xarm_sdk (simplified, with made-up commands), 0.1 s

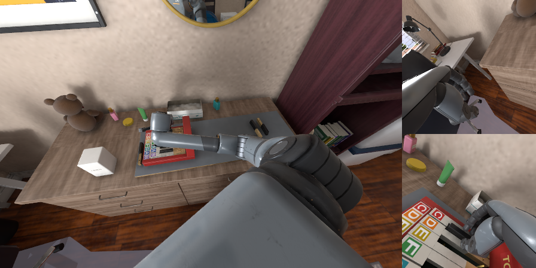R 599 -211 82, 5 -4 -100, 87 -48 6, 15, tips 16 31 123, 25 62 125, 6 62 124, -13 42 57. L 438 454 176, 2 -1 -100, -90 -43 -1, 23, tips 17 -27 124, 25 -67 125, 6 -67 125, -14 -68 121. Base. Head -38 52. Camera 110 -81 649, 49 -36 -79, -61 -79 -2
right.set_servo_cartesian([599.2, -211.5, 81.7, 176.5, 0.7, 61.0])
right.set_gripper_position(136)
right.move_thumb(16.3, 30.6, 123.1)
right.move_index(24.9, 62.5, 125.1)
right.move_middle(5.6, 62.4, 123.7)
right.move_ring(-13.5, 42.2, 57.0)
left.set_servo_cartesian([438.5, 454.1, 176.3, -179.3, -1.0, -64.5])
left.set_gripper_position(207)
left.move_thumb(17.2, -26.9, 123.7)
left.move_index(25.3, -66.8, 124.5)
left.move_middle(5.6, -66.7, 124.6)
left.move_ring(-14.4, -67.6, 121.1)
base.move(0.0, 0.0, 0.0)
head.move(-37.5, 51.7)

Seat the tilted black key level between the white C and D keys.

right.set_servo_cartesian([596.4, -215.9, 104.9, 176.6, 0.6, 62.0])
right.set_gripper_position(151)
right.move_thumb(16.4, 28.8, 123.7)
right.move_index(24.8, 64.0, 125.1)
right.move_middle(5.6, 64.0, 124.2)
right.move_ring(-13.5, 41.2, 61.0)
left.set_servo_cartesian([438.6, 454.0, 176.4, -179.3, -1.0, -64.5])
left.set_gripper_position(208)
left.move_thumb(17.2, -26.6, 123.7)
left.move_index(25.4, -66.5, 124.9)
left.move_middle(5.6, -66.8, 124.7)
left.move_ring(-14.9, -68.0, 121.2)
base.move(0.0, 0.2, 0.0)
